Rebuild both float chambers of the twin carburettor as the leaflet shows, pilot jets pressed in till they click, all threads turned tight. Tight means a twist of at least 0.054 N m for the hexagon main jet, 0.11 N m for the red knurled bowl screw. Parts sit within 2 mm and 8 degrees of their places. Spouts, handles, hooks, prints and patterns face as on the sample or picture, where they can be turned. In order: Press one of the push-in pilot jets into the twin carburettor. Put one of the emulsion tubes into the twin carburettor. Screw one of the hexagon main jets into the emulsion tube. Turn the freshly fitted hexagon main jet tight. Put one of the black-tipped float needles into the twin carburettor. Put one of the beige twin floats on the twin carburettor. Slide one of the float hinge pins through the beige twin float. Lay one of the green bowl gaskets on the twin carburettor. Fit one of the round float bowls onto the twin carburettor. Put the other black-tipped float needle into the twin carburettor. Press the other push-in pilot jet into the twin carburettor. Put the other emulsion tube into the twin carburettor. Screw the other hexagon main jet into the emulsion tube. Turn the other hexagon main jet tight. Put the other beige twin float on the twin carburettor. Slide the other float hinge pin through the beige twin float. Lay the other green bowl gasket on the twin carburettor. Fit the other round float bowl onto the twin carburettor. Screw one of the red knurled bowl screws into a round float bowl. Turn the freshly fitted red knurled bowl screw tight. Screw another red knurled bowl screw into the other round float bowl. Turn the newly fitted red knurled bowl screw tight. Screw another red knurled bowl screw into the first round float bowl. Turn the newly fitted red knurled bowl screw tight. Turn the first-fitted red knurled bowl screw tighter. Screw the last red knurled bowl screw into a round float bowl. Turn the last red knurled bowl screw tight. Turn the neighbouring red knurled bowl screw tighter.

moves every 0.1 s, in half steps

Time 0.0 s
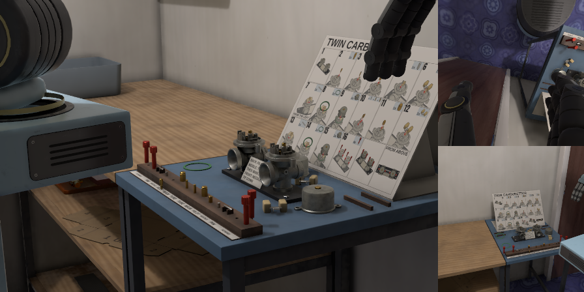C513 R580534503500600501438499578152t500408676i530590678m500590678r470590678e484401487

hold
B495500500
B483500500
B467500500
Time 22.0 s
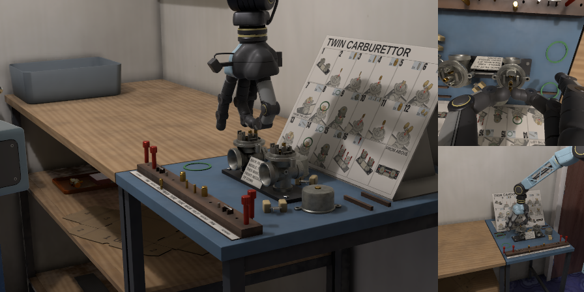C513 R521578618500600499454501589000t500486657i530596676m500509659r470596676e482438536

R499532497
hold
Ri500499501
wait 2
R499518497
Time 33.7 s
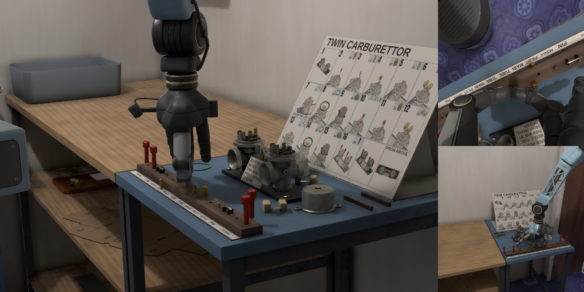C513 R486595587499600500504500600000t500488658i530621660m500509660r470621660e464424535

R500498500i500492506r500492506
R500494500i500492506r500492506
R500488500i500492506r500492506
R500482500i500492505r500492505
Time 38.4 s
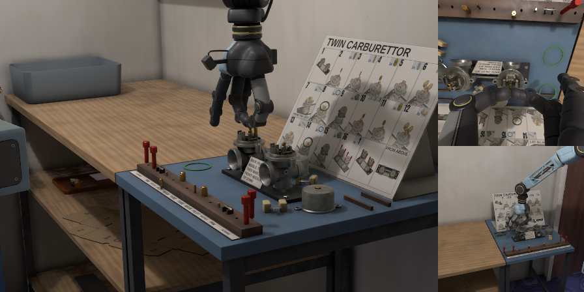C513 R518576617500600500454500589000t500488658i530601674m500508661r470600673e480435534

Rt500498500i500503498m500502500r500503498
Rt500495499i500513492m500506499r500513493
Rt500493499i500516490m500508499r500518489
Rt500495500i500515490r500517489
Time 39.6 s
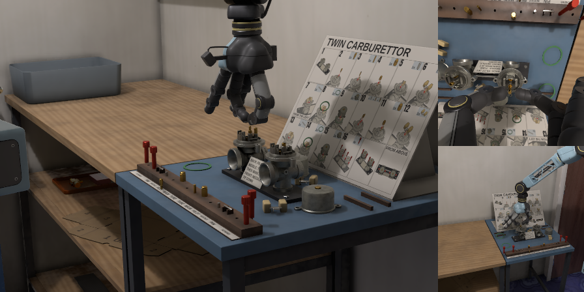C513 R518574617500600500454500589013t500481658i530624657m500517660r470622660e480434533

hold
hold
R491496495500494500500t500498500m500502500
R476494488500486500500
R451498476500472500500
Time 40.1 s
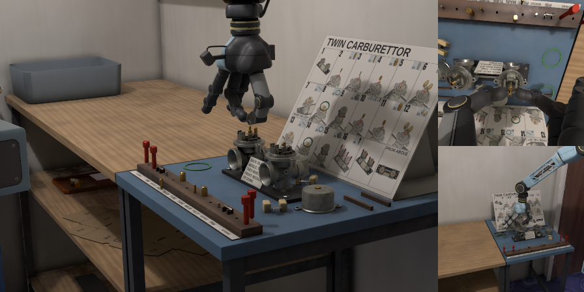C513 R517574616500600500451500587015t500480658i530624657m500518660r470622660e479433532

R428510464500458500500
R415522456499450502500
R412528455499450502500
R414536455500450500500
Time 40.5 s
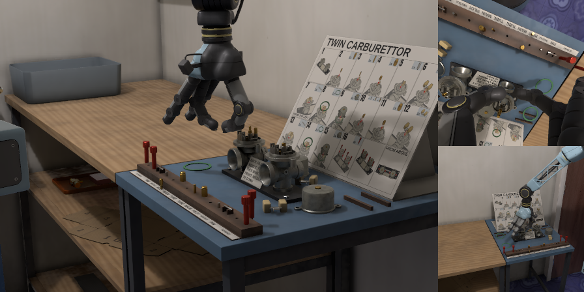C513 R501577608500600500426500567017t500479658i530624657m500519660r470622660e477428528

R415542458500452500500
R426548461499458502500
R441550468499466502500
R462542481499478502500
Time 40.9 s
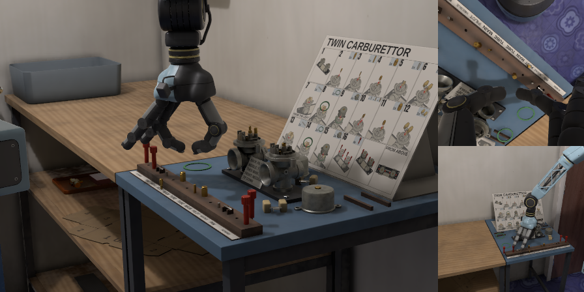C513 R486586600500600500410500543017t500479658i530624657m500519660r470622660e475427528

R480528491500490500500
R495516496
R501506498500500500500
R500500500
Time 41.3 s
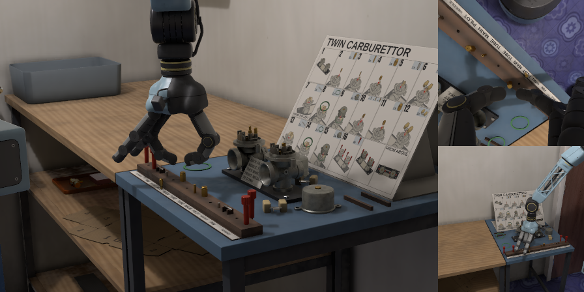C513 R483590599500600500408500538017t500479658i530624657m500519660r470622660e475428530

hold
hold
R502508501
R504518499
R504524499
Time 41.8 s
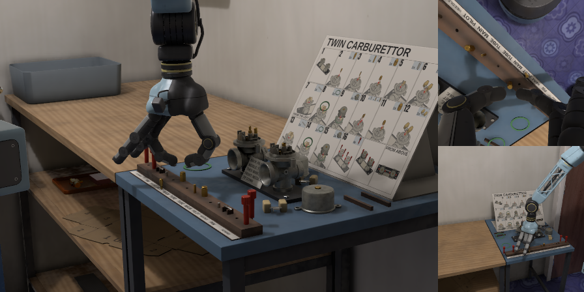C513 R484592599500600500408500539017t500479658i530624657m500519660r470622660e476429531

R502522501
R500514500
hold
hold
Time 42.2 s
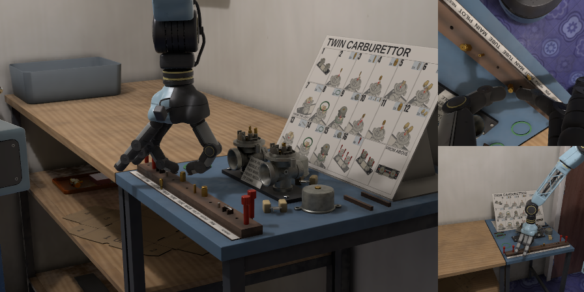C513 R484595599500600500408500538017t500479658i530624657m500519660r470622660e477431532

hold
Rt500504500m500497500r500503497
Rt500506500m500495500
hold
Rt500504500m500495500
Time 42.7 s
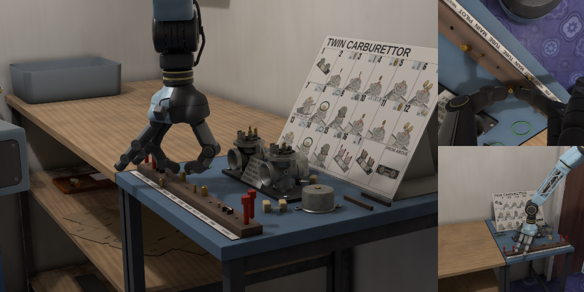C513 R484595599500600500408500538009t500483658i530624657m500515660r470621660e477431532

Rt500503500m500495500
Rt500503500m500495500
Rt500504500m500495500
Rt500500499m500498499r500503497
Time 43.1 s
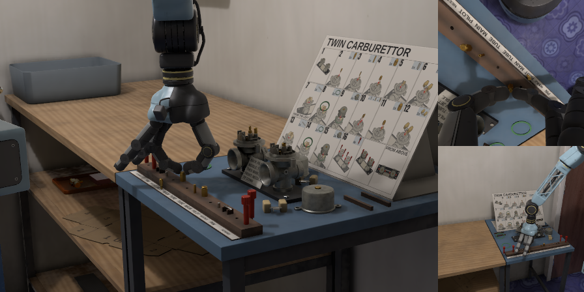C513 R484595599500600500408500538003t500485659i530624657m500512661r470621660e477431532

Rt500502497i500497502m500494496r500501499
Rt500505496i500493506m500491494r500497503
R500498500i500492506r500494505
R500494500t500507496i500492506m500491495r500492506
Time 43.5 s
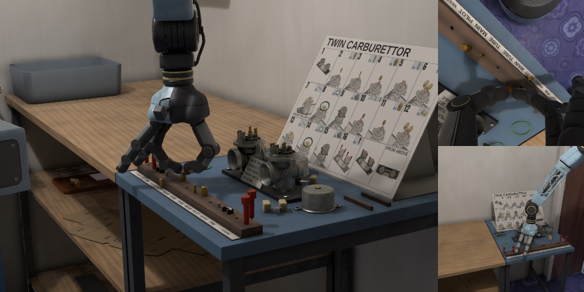C513 R484595599500600500408500538003t500485658i530619662m500511660r470618663e477431532

R500488500i500492506r500492506
R498480499i500492505r500494504
R498480499i500492505r500496503
Ri500492505r500497502
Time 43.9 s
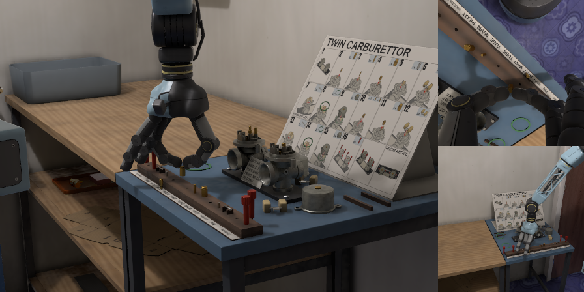C513 R484591599500600500408500538003t500485658i530608669m500511660r470609669e476429530

Ri500492505r500497502
Ri500492505r500499500
Ri500493504r500499500
R502498501r500498501
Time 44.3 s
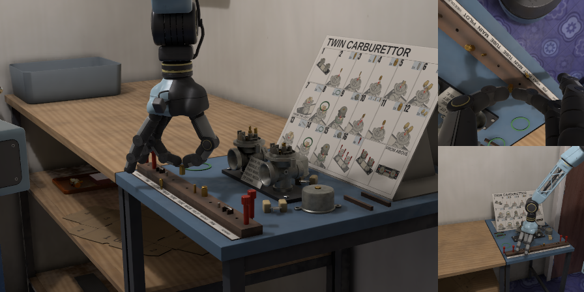C513 R484591599500600500408500538003t500485658i530600675m500511660r470607671e476429530

R508488502500494500500i500498501r500494503
R517476507500486500500
R536458518500468500500
R556444529499450502500i500499500r500495502
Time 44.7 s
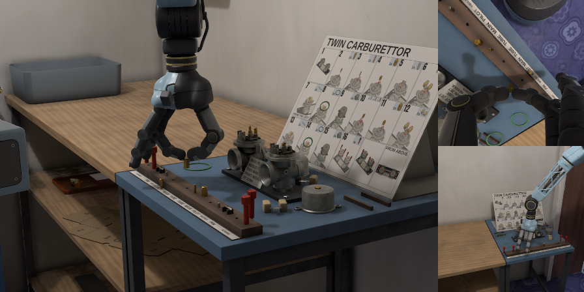C513 R487587601500600500404500528003t500485658i530598675m500511660r470601673e478428527

R574438537499436502500
R580440538500432500500i500499500r500495502
R583444542498428499500i500498501r500496502
R583448542498426499500
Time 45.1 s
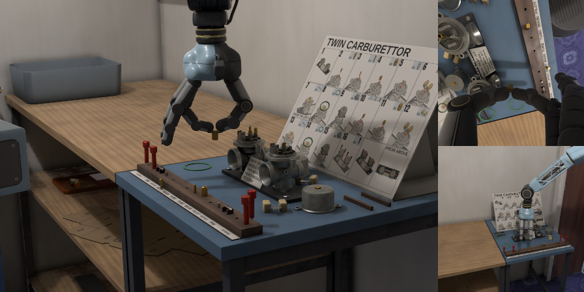C513 R502575608499600500402499483003t500485658i530596676m500511660r470596676e487433520

R581460541500428500500e554548482
R572474536500436500500
R551494525500456500500
R527510515500476500500
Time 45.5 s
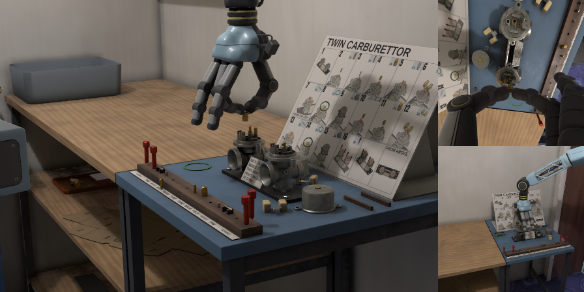C513 R517569615499600499418499443003t500485658i530595677m500511660r470594677e497442518

R508514507501490498500
hold
R500500500
hold
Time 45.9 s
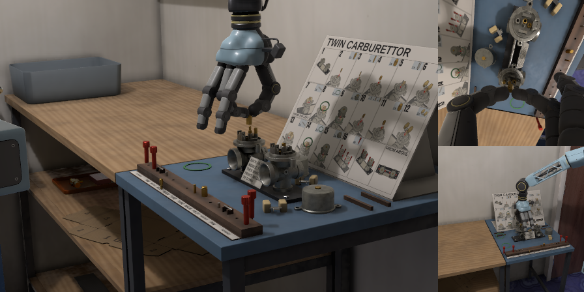C513 R518570616500600500421499439003t500485658i530595677m500511660r470594677e498444518

hold
hold
R499506502
R501512503502500501500
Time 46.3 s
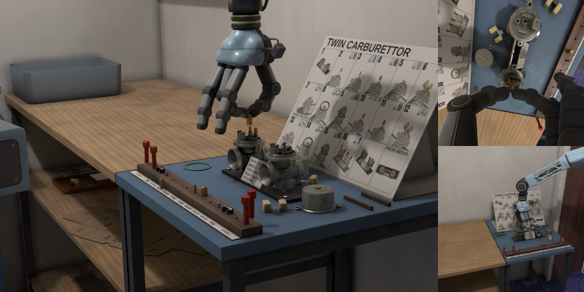C513 R518571616500600500421500439003t500485658i530595677m500511660r470594677e498444518

R501518503
R502516501
R500514500
R500512500
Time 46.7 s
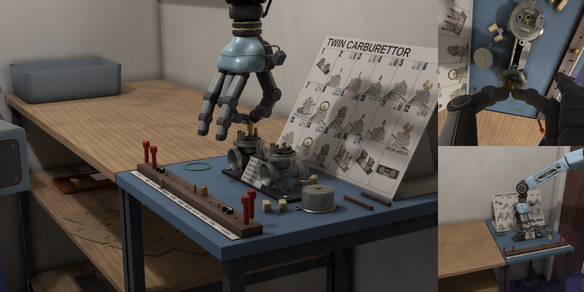C513 R518574617499600500421500439003t500485658i530595677m500511660r470594677e499445519

hold
hold
R500502500500524500500t500508496m500489495r500501500
R500502500500550500500t500509495m500487493
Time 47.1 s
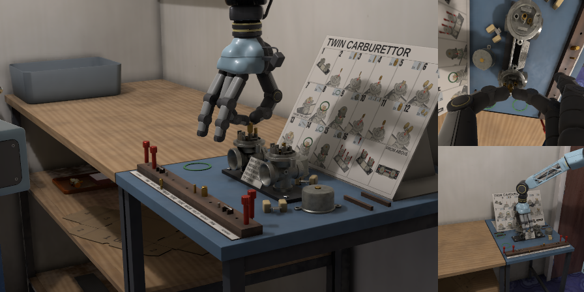C513 R518575617499600501415500447003t500485658i530595677m500511660r470595676e498445519

R498502499500576500500
R498502499500592500500r500499500
R498502499500600500500
R499502497500602500500
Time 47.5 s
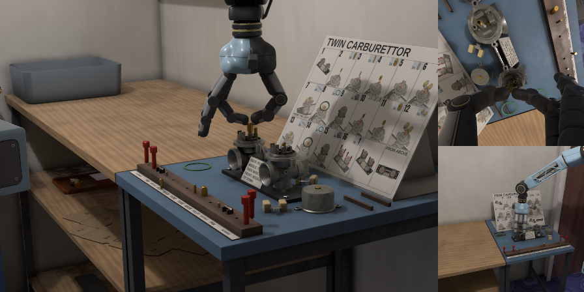C513 R518575617500600500400500498003t500485658i530595677m500511660r470594677e492441524

R499500497500602500500
R499500497500604500500
R499500497500604500500
R497500497500604500500
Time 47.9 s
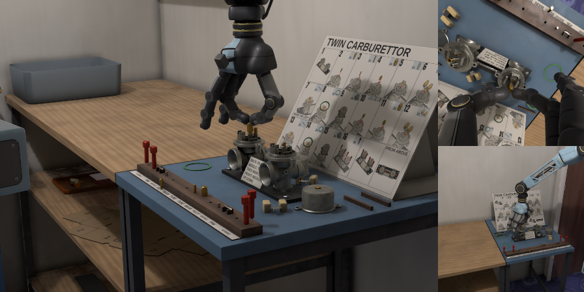C513 R518575617499600500429500570003t500485658i530595677m500511660r470594677e485437530

R497500497500604500500
R497500497500606500500
R497500497500608500500
R495500496500608500500
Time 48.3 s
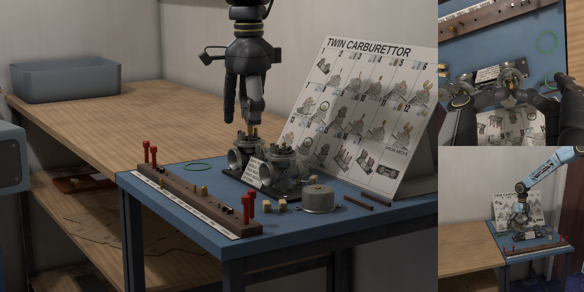C513 R519575617499600500494500600003t500485658i530595677m500512660r470594677e477434535

R495498496501606498500
R495498496500606500500e465490524
R494498498500606500500
R494498498500608500500
